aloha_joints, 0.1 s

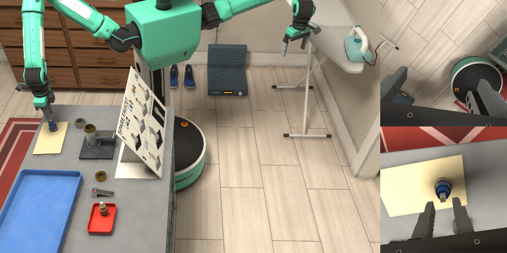R joints 23 139 -72 120 -55 42 -90, 200 -641 102, 0 0 -100, -90 45 0, 28. L joints 143 70 -127 104 108 -100 30, 510 469 266, 0 0 -100, 0 -100 0, 110. Torso joints 618. Base. Camera 1519 -688 1187, -61 36 -70, 50 87 1
[2.504, 1.219, -2.216, 1.814, 1.894, -1.739, 0.522, 1.00, 0.407, 2.433, -1.254, 2.096, -0.954, 0.739, -1.579, 0.25, 0.618, 0.000, 0.000, 0.000]

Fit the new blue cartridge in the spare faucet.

[2.504, 1.220, -2.216, 1.814, 1.893, -1.739, 0.522, 1.00, 0.385, 2.402, -1.275, 2.092, -0.975, 0.693, -1.569, 0.25, 0.618, 0.000, 0.000, 0.000]
